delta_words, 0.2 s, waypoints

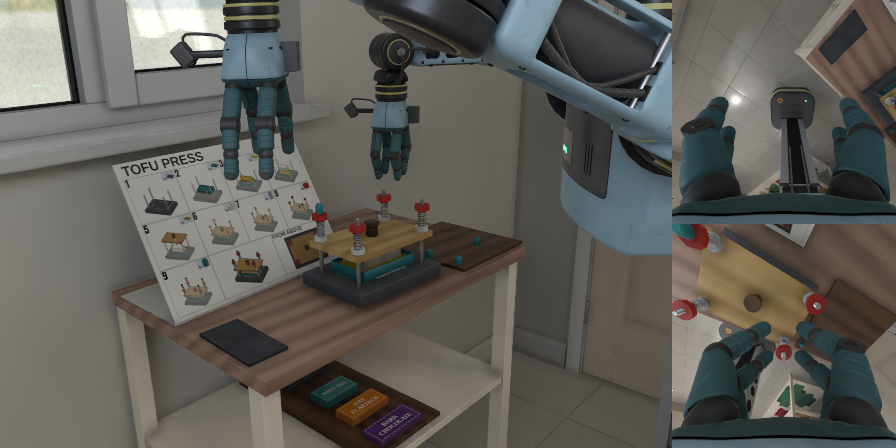R 97 277 1187, -1 100 0, 33 0 94, 25, tips 19 -21 131, 19 21 131, -19 20 131, -19 -21 131. L -89 142 705, 0 100 0, 10 0 99, 112, tips 19 66 131, 19 -66 131, -19 -66 131, -19 66 131. Base. Camera 489, -1 31 95, 100 3 0

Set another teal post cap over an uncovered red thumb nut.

R right 58 down 5 away 33 ccw 10 tipright 1 open 1t500500500i500499500m500499500r500500500 L right 0 tipaway 0 B500500500
